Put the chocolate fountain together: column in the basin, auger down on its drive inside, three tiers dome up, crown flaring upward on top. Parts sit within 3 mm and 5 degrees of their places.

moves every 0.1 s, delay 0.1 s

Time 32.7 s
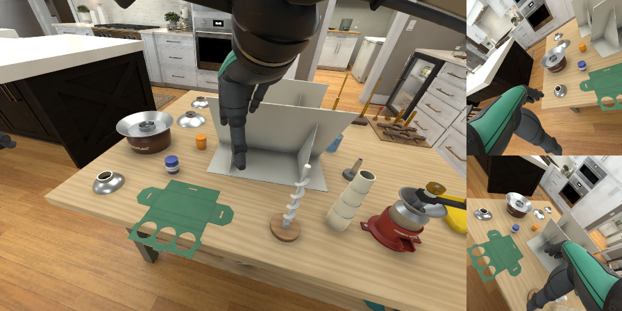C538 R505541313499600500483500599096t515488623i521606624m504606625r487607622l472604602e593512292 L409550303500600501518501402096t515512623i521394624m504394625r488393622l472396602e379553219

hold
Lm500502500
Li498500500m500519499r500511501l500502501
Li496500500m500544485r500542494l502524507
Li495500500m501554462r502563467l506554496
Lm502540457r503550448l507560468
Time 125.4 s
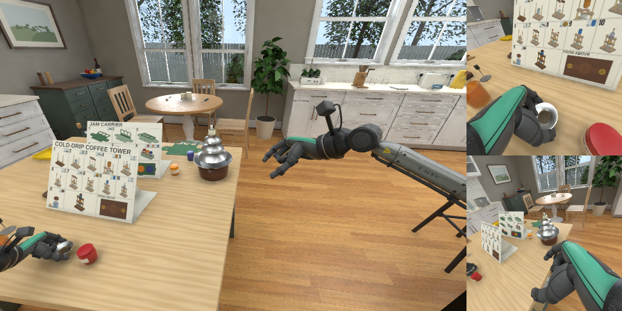C530 R530571359429569491489501599042t515507624i515585626m506544574r490540566l479539559e620559276 L360652349541587529559500419028t515484624i515427625m506456572r490460564l479461557e393580247

L504459499501504500500m500500497r500500497l500500498e482479483
L508454499501507500500t500490499i501511498m500500497r500500497l500500498e484480484
L512455500501509500500e487481486
L515461500501509500500m500500497r500499497l500499498
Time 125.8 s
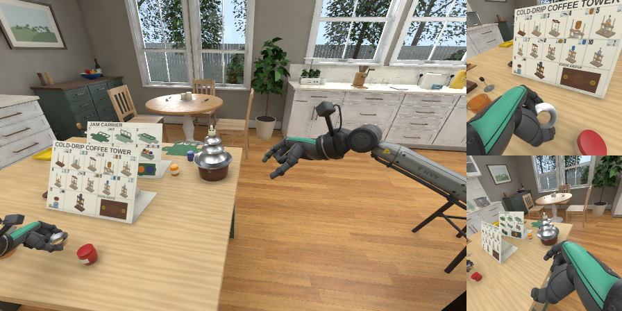C530 R530571360428569491489501599042t515507624i515585626m506544574r490540566l479539559e620559276 L362637349541587528555501416025t515482624i515428625m506456568r490460560l479460554e386573240

L515468499501508500500
L513473498501505500500m500500497l500499498
L510482498501503500500
L507489498500502500500m500499498r500499499l500499499
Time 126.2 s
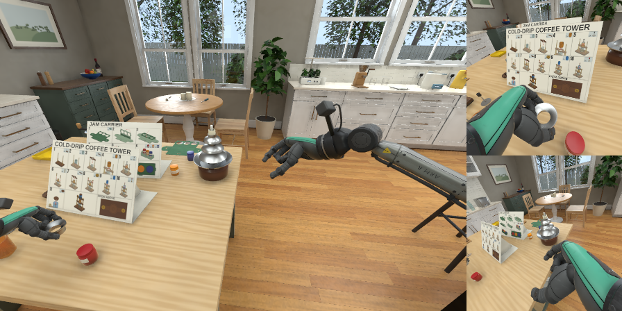C530 R530571359428569491489501599042t515507624i515585626m506544574r490540566l479539559e620559275 L368623348543587525545503411025t515482624i515428625m506456565r490459557l478459552e382566236

L504495499
hold
Lr499499499
L500499500
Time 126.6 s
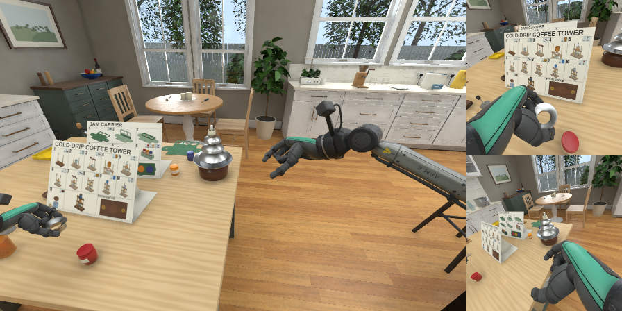C530 R530571359429569491489501599042t515507624i515585626m506544574r490540566l479539559e620559275 L370620348544587524544503410026t515483624i515428625m506455563r490458556l478458551e382565234

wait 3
B500498501
B501492505
B501484511
B502475517
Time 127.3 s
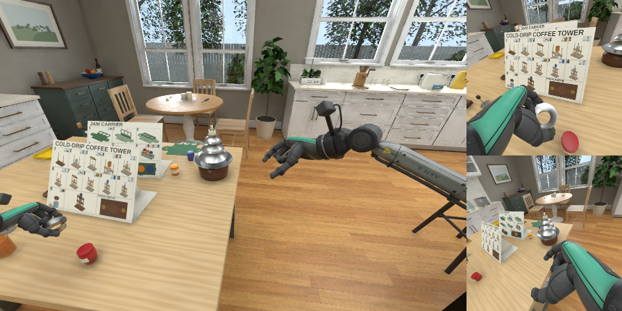C530 R531571360429570491489501599042t515507624i515585626m506544574r490540566l479539559e621559276 L370621348544587524544503410026t515483624i515428625m506455563r490458556l478458551e382565235

B503466522
B504459528
B504452532
B505447536
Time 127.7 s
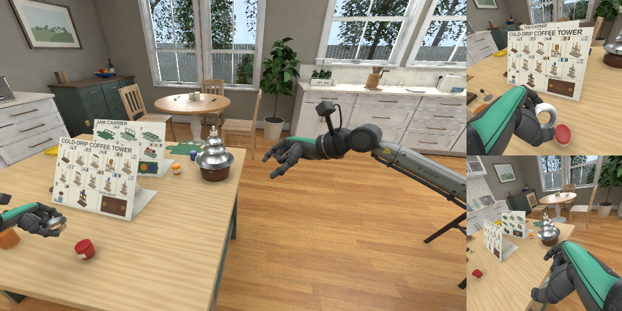C530 R530571359429570491489501599042t515507624i515585626m506544574r490540566l479539559e620559276 L370620348544587524544503410026t515483624i515428625m506455563r490458556l478458551e382565235

B506442539
B506438542
B506435544
B507435544
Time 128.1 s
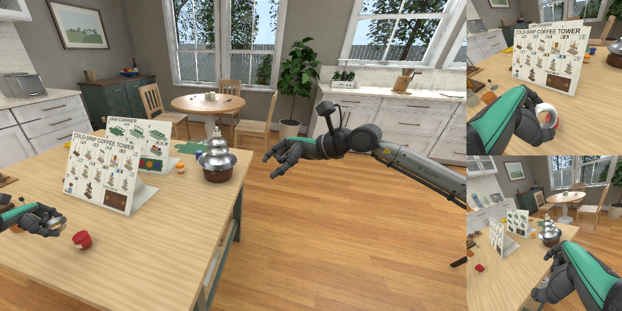C530 R530571359429570491489501599042t515507624i515585626m506544574r490540566l479539559e620559276 L370620348544587524544503410026t515483624i515428625m506455563r490458556l478458551e382565235

B507435544
B506436543
B506439541
B506444538
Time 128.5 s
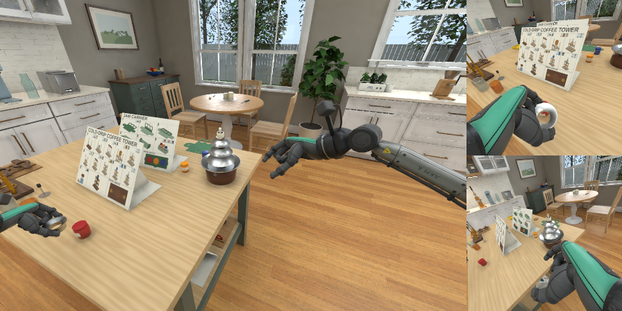C530 R530571359428569491489501599042t515507624i515585626m506544574r490540566l479539559e620559276 L370620348544587524544503410026t515483624i515428625m506455563r490458556l478458551e381565234

B505449535
B504454531
B503461526
B503469521
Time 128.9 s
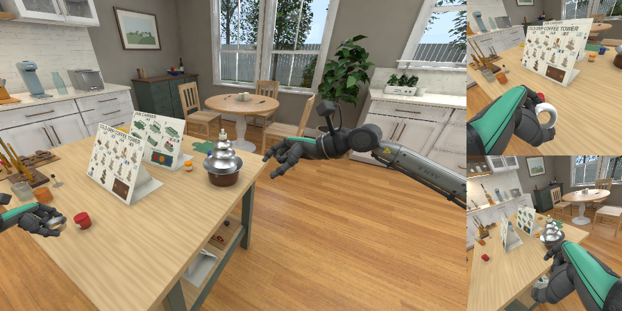C530 R530571359428569491489501599042t515507624i515585626m506544574r490540566l479539559e619559275 L370620348544587524544503410026t515483624i515428625m506455563r490458556l478458551e381565234

B502478515
B501487509
B501494503
B504493501
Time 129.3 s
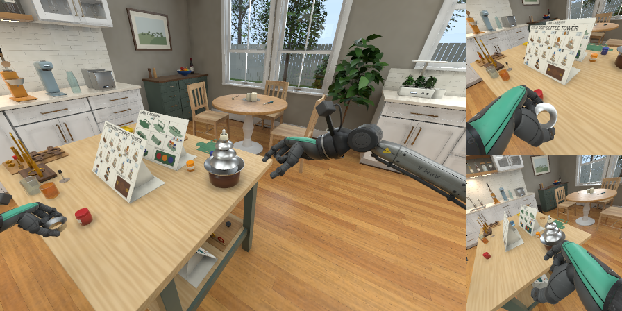C530 R530571359428569491489501599042t515507624i515585626m506544574r490540566l479539559e619559275 L369620348543587524544503410026t515483624i515428625m506455563r490458556l478458551e381565234

B509485502
B515475503
B521467504
B526459504
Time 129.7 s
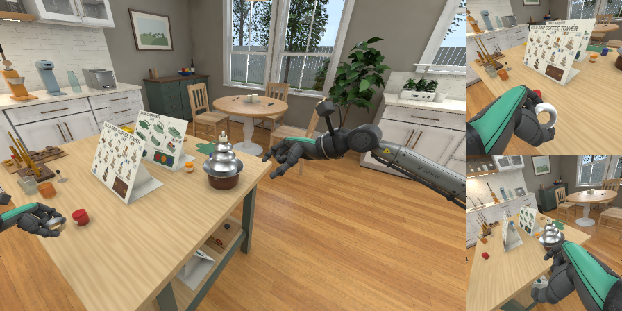C530 R531570360429570492489500599042t515507624i515585626m506544574r490540566l479539559e622559277 L370621348544586524544503410026t515483624i515428625m506455563r490458556l478458551e383565236

B530452506
B533448507
B536445507
B537442507
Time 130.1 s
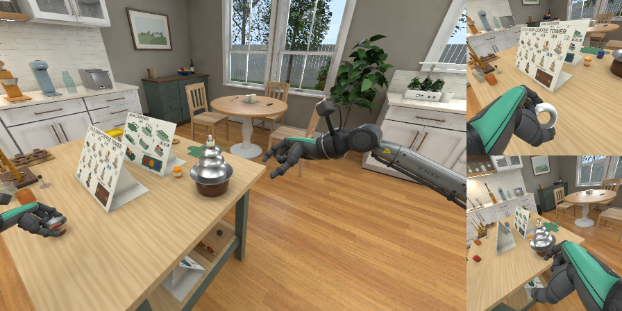C530 R530571359429569491489501599042t515507624i515585626m506544574r490540566l479539559e620559276 L370620348544587524544503410026t515483624i515428625m506455563r490458556l478458551e382565235

B537441507
B536443507
B534447506
L499500499 B530452506
